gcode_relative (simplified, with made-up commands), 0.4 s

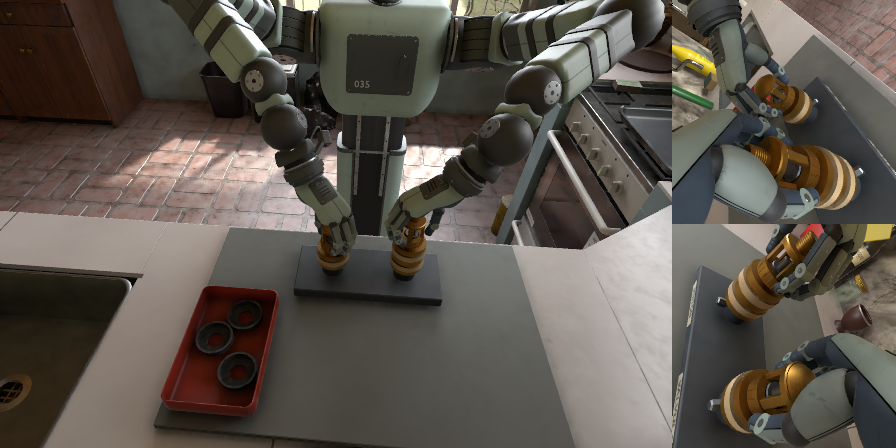R 499 -68 110, -1 -1 -100, 65 76 -1, 43, tips 12 13 105, 18 69 105, 3 68 105, -11 62 103. L 499 66 136, 0 0 -100, -19 98 0, 42, tips 13 -15 104, 18 -70 105, 2 -70 106, -10 -63 102. Base. Camera 994 -29 610, -73 -5 -69, -8 100 1

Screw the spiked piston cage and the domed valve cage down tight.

T1 G91 G1 X1.7 Y0.2 Z0.3 A0.4 B-0.5 C47.1 S44.5
T1 M100 (thumb) 0.0 -0.9 0.0
T1 M100 (index) 0.0 -2.6 0.0
T1 M100 (middle) 0.0 -1.4 0.0
T1 M100 (ring) 0.0 5.7 0.0
T2 G91 G1 X-1.1 Y-2.1 Z-1.1 A0.4 B-0.2 C46.8 S45.0
T2 M100 (thumb) -0.1 2.5 0.0
T2 M100 (index) 0.0 1.4 0.0
T2 M100 (middle) 1.0 2.2 0.0
T2 M100 (ring) 0.0 -3.7 0.0
